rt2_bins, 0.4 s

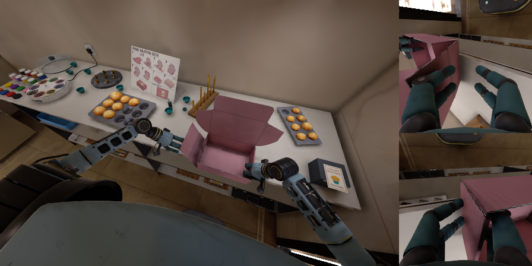R 405 -148 32, 18 25 -95, 0 97 26, 2, tips 19 -9 129, 19 9 127, -19 10 130, -19 -8 129. L 403 217 90, 16 -63 -76, 2 77 -64, 34, tips 19 25 131, 19 -25 131, -19 -25 131, -19 26 131. Base. Head 18 55. Camera 120 23 692, 55 18 -82, 31 -95 0

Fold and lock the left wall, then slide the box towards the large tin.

0 128 128 128 128 128 128 255 128 128 128 128 128 128 128 128 128 128 128 128 133 80 136 128 128 128 175 128 128 128 128 128 128 128 128 128 128 128 128 128 128 128 128 128
